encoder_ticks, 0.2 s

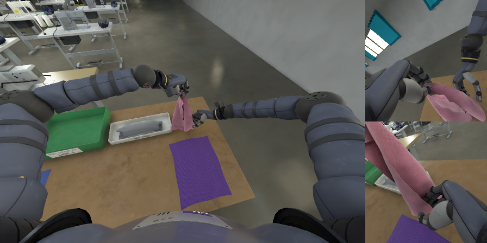R joints 85 30 -132 73 19 31 132, 551 -58 115, -44 70 -57, 88 44 -14, 24, tips 16 29 123, 21 67 125, 4 69 125, -12 66 122, -27 69 109. L joints 85 36 -87 103 61 -40 31, 585 -3 307, 21 -23 -95, -64 70 -31, 0, tips 17 -43 122, 21 -57 125, 4 -55 124, -13 -51 122, -28 -53 109. Torso joints 781. Base. Head 0 52. Camera 125 0 686, 61 0 -79, 0 -100 0
3010,2392,547,2873,2261,2405,3551,24,16,29,123,21,67,125,4,69,125,-12,66,122,-27,69,109,3011,2455,1060,3218,2741,1590,2399,0,17,-43,122,21,-57,125,4,-55,124,-13,-51,122,-28,-53,109,781,0,0,2048,2047,2640

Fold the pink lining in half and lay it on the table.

3009,2387,548,2866,2261,2407,3553,20,15,28,124,21,64,126,4,62,126,-12,61,122,-27,64,109,3011,2456,1060,3218,2741,1590,2399,0,17,-56,116,20,-47,121,5,-51,123,-13,-51,122,-28,-54,109,781,0,0,2048,2046,2640
